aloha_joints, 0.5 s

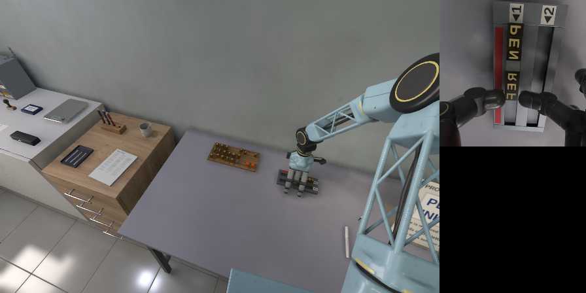R joints 15 50 23 105 -38 33 -143, 715 19 780, 2 -4 -100, -100 6 -2, 16, tips 0 -22 158, 30 95 176, 0 17 160, -30 94 176. Torso joints 493. Camera 18 224 1645, 67 17 -72, 25 -97 0
[0.262, 0.867, 0.404, 1.829, -0.667, 0.573, -2.489, 0.10, 0.000, -0.022, 0.158, 0.030, 0.095, 0.176, 0.000, 0.017, 0.160, -0.030, 0.094, 0.176, 0.493]

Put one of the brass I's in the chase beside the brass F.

[0.235, 0.823, 0.446, 1.813, -0.630, 0.640, -2.473, 0.11, 0.000, -0.021, 0.158, 0.030, 0.122, 0.159, 0.000, 0.019, 0.160, -0.030, 0.122, 0.159, 0.493]
